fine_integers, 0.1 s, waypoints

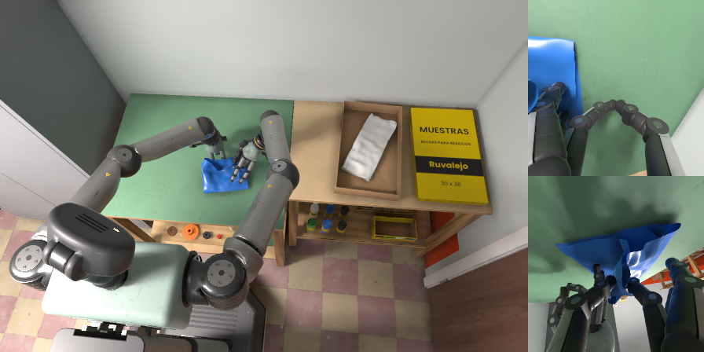R 603 -137 860, -25 67 -70, -97 -22 14, 0, tips 0 -8 146, 23 77 145, 0 9 149, -23 87 141. L 690 -44 842, 33 8 -94, 91 22 34, 0, tips 0 7 144, 23 -78 145, 0 -5 147, -23 -78 145. Base. Camera -48 -402 2150, 42 10 -90, 10 -99 -6
60285,-13676,86001,-19799,16797,9473,0,0,-803,14614,2303,7728,14539,0,863,14941,-2303,8691,14140,69031,-4438,84166,17912,22764,3986,0,0,719,14434,2303,-7801,14465,0,-534,14656,-2303,-7820,14495,0,0,0

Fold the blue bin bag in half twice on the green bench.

59614,-13802,87450,-19820,16864,9745,0,0,488,14086,2303,7724,14542,0,-1231,13926,-2303,8832,14079,68992,-4419,84159,17896,22738,4039,0,0,-59,14107,2303,-7811,14468,0,769,14005,-2303,-7896,14465,7,-10,1
